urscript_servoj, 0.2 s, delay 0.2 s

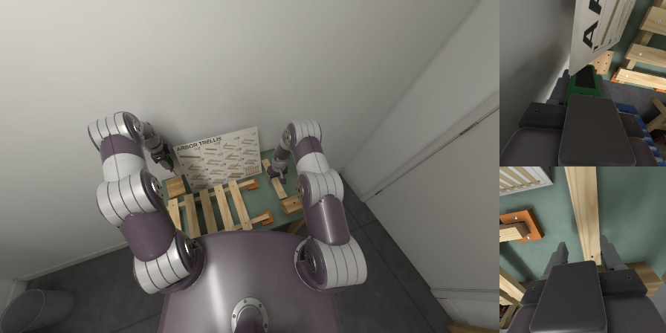R joints -6 72 -1 90 1 19 -16, 496 -140 62, 0 1 -100, 35 -94 -1, 62. L joints 26 45 22 70 1 39 -97, 511 407 206, 7 2 -100, -94 -35 -7, 46. Torso joints 858. Base. Camera 17 2 902, 56 0 -83, 0 -100 0
servoj([-0.1056, 1.2496, -0.0131, 1.5639, 0.0230, 0.3392, -0.2782]) # right
rq_move(86) # right
servoj([0.4579, 0.7804, 0.3855, 1.2215, 0.0205, 0.6826, -1.6909]) # left
rq_move(130) # left
set_torso([0.858])
set_base([0.000, 0.000, 0.0000])

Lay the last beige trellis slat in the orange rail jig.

servoj([-0.0835, 1.2966, -0.0203, 1.5053, 0.0029, 0.3528, -0.2815]) # right
servoj([0.4566, 0.7836, 0.3854, 1.2180, 0.0194, 0.6788, -1.6886]) # left
rq_move(156) # left
set_base([0.000, 0.000, -0.0002])
